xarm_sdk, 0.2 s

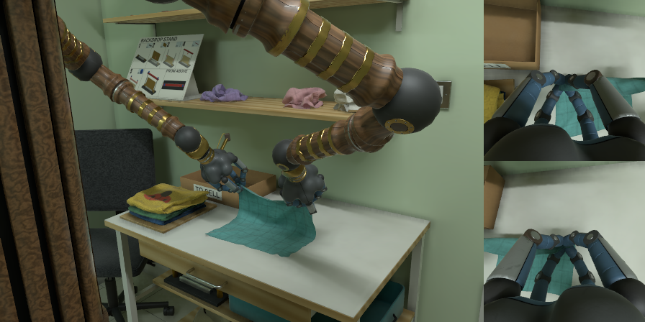R 716 -141 129, 68 15 -72, -48 -65 -59, 5, tips 0 -13 174, 10 -3 172, 1 12 173, -9 2 173. L 718 135 130, 68 -16 -72, 47 -66 59, 2, tips 0 11 176, 10 2 174, 1 -10 175, -10 -1 175. Base. Camera -357 -725 617, 76 59 -28, 61 -79 -4
right.set_servo_cartesian([716.2, -141.1, 129.0, -140.7, -21.7, -53.0])
right.set_gripper_position(22)
right.move_thumb(0.0, -13.1, 174.1)
right.move_index(9.6, -3.0, 172.3)
right.move_middle(0.8, 11.5, 173.1)
right.move_ring(-9.4, 1.7, 172.8)
left.set_servo_cartesian([717.6, 135.0, 129.5, 140.7, -21.7, 52.4])
left.set_gripper_position(7)
left.move_thumb(0.0, 11.2, 175.6)
left.move_index(10.2, 2.2, 174.3)
left.move_middle(0.7, -10.0, 174.7)
left.move_ring(-10.1, -1.5, 174.8)
base.move(0.0, 0.0, 0.0)

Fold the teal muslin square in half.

right.set_servo_cartesian([698.8, -140.4, 117.7, -139.0, -22.6, -53.7])
right.set_gripper_position(0)
right.move_thumb(0.0, 0.9, 164.9)
right.move_index(-10.3, 0.1, 158.4)
right.move_middle(-0.2, -9.0, 158.4)
right.move_ring(10.4, -0.4, 158.4)
left.set_servo_cartesian([699.7, 136.4, 118.3, 138.8, -22.8, 53.6])
left.set_gripper_position(0)
left.move_thumb(0.0, -5.8, 163.7)
left.move_index(-14.6, -0.3, 156.6)
left.move_middle(0.1, 14.7, 156.8)
left.move_ring(14.9, 0.2, 156.1)
